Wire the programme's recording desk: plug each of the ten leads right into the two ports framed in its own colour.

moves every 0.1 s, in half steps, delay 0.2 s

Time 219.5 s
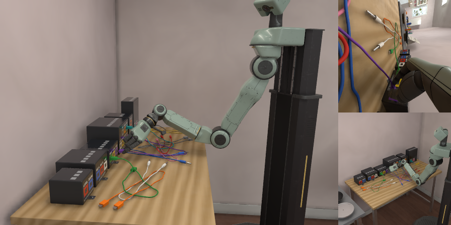C511 R446616592428570501494495400005t519540649i521574650m508554575r486552568e565604609

R497498497
R497498497
R496500496
Rt501515496i502485496
Rt501518494i502483494
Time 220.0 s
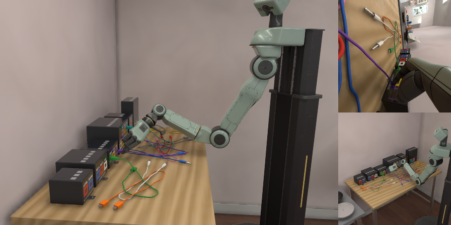C511 R445616591428570502493496400005t519540649i521574650m508554575r486552568e564603609

R496500499t501520493i503480493
R496500501t502523492i504477491
R494500503t502525491i505475490
Rt502528490i505472489
hold
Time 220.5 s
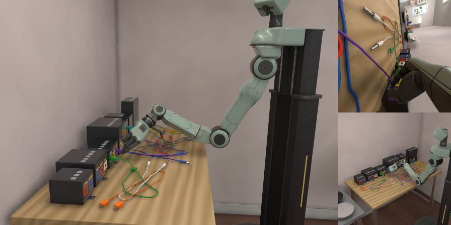C511 R445616591429570502493496400004t520541649i521574650m508554575r486552568e564603609

R494500500
hold
hold
R499500501
R501500501t501526490i504473489
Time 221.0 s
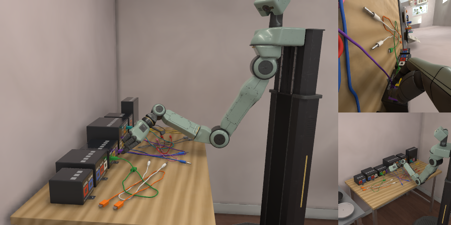C511 R445616591429570502493496400004t520542649i522574650m508554575r486552568e564603609

R503500500
R504500499
Rt505522492i503477491
R501500499t506514496i501484495r500500499
Rt506510497i500488496
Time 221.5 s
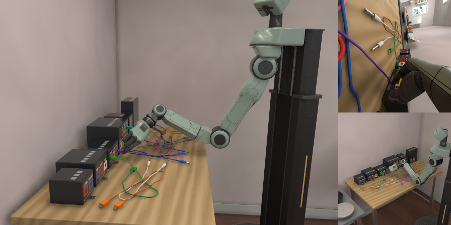C511 R446616591428570502493496400003t515542648i522574650m508554575r486552568e565603609

Rt505511497i501488496
hold
hold
R500500500497498500500t502514496
hold
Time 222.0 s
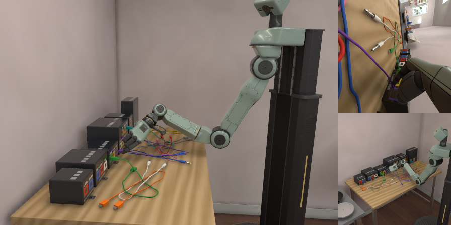C511 R446616591428570502493496400005t519540649i521574650m508554575r487552567e565603609

R499500499497498500500
R497500500
R496500501
hold
R496500501
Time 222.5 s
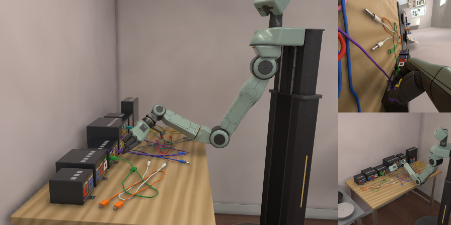C511 R445616591428570499494494400005t518540649i521574650m508554575r487552567e564603609

R494500500
R494500500t502515496i502486496
Rt502518495i502483495r500500501
Rt503521493i503480493
Rt503523492i504478492
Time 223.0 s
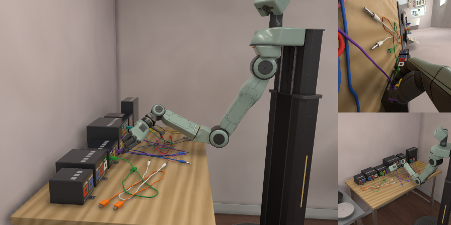C511 R445616591428570499494493400005t519540649i521574650m508554575r487552567e564603610

Rt504530488i505472488
R494500503t505537484i507464483
R493500504499498501500t505538483i507463482
R490500504499496501500
R489502506500496500500
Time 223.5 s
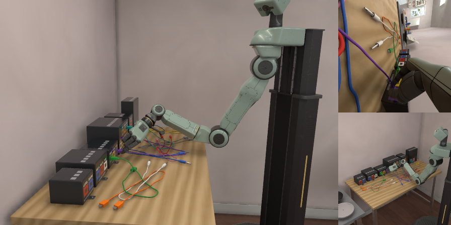C511 R444616591428570498495493400004t519541649i521573650m508554575r486552568e563603610

R487502504500496500500
R486502503
hold
hold
R487500501t505541480i508460479
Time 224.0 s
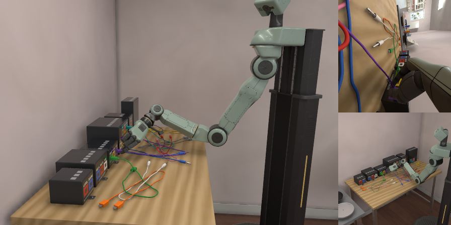C511 R444616592429570496498493400004t519541649i521573650m508554575r486552568e562602611

R486500500t506544478i509457477
R484500499501504501500i509457476
R484498499503506500500
R484500501501500501500
R483502506500494503500
R483502506499498501500t506545477i508457477
